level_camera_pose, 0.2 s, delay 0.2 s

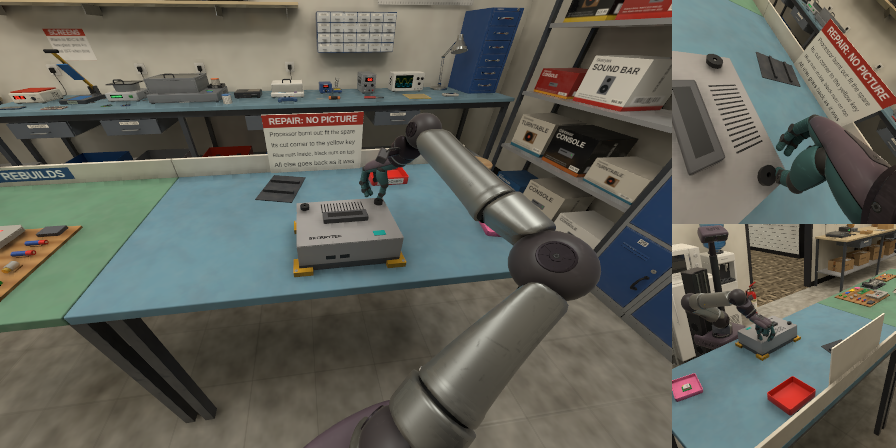R 110 378 641, 0 100 0, -66 0 75, 22, tips 10 27 124, 23 64 124, 5 64 125, -10 43 56, -22 42 51. Base. Head -24 37. Camera 1342, 0 61 80, 100 0 0
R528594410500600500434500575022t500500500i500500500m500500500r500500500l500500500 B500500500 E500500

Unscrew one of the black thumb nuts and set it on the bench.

R524594404500600500435500576016t510505499l501499500 B500500501
